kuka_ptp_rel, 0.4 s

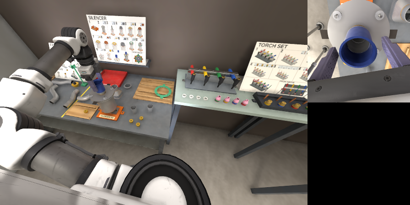R joints -89 105 81 83 76 101 80, 631 402 248, -1 0 -100, 97 23 -1, 80. Torso joints 561. Base. Head 11 49. Camera 247 16 610, 65 13 -75, 20 -98 0

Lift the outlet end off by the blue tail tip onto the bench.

PTP_REL {A1 -0.10, A2 -0.32, A3 0.19, A4 0.42, A5 0.25, A6 -0.30, A7 0.29}
GRIP(39.8)
